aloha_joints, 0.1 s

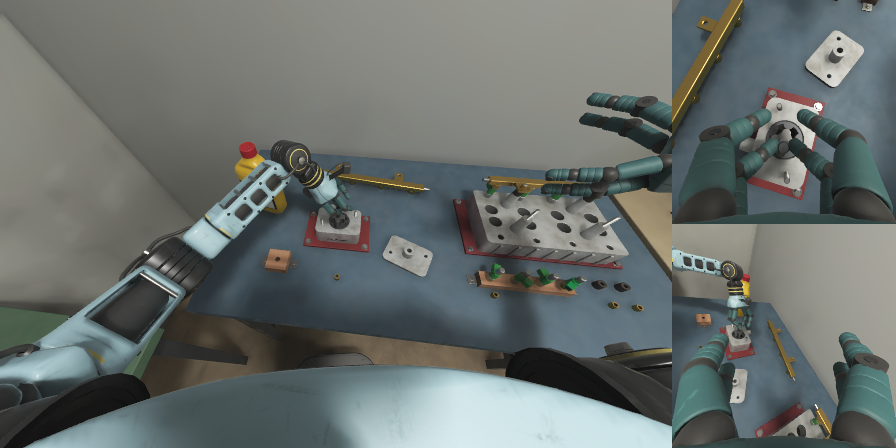R joints -10 45 61 125 109 -89 38, 383 -370 440, 70 63 -34, 71 -58 40, 112, tips 19 -66 131, 19 66 131, -19 66 131, -19 -66 131. L joints 48 11 -49 76 -117 77 -130, 532 -48 143, 6 -54 -84, -99 -11 0, 26, tips 19 21 131, 19 -21 131, -19 -13 130, -19 12 130. Torso joints 919. Base. Head -3 56. Camera 125 -6 648, 56 -3 -83, -5 -100 0
[0.842, 0.194, -0.857, 1.333, -2.049, 1.350, -2.266, 0.23, 0.019, 0.021, 0.131, 0.019, -0.021, 0.131, -0.019, -0.013, 0.130, -0.019, 0.012, 0.130, -0.168, 0.783, 1.068, 2.177, 1.906, -1.545, 0.670, 1.00, 0.019, -0.066, 0.131, 0.019, 0.066, 0.131, -0.019, 0.066, 0.131, -0.019, -0.066, 0.131, 0.919, 0.000, 0.000, 0.000, -0.053, 0.976]

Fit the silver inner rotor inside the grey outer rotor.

[0.838, 0.194, -0.861, 1.327, -2.051, 1.343, -2.271, 0.23, 0.019, 0.021, 0.130, 0.019, -0.021, 0.131, -0.019, -0.002, 0.126, -0.019, 0.003, 0.126, -0.168, 0.782, 1.069, 2.178, 1.906, -1.545, 0.670, 1.00, 0.019, -0.066, 0.131, 0.019, 0.066, 0.131, -0.019, 0.066, 0.131, -0.019, -0.066, 0.131, 0.919, 0.000, 0.000, 0.000, -0.053, 0.976]
